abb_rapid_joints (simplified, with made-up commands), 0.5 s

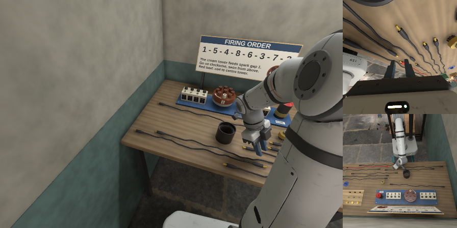R joints 2 14 124 -33 61 -27, 418 -118 75, -22 -47 -85, 74 -65 16, 25. Torso joints 362. Base. Camera 4 167 599, 72 15 -68, 21 -98 0
MoveAbsJ [1.9,13.5,123.9,-33.0,60.8,-27.2], v10, fine, tool0;
g_MoveTo 24.6;
Set_torso [362.0];
Set_base [0.0,0.0,0.0];

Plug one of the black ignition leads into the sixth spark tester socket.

MoveAbsJ [1.3,16.9,127.5,-48.4,59.9,-31.8], v150, fine, tool0;
Set_base [0.2,0.0,0.0];
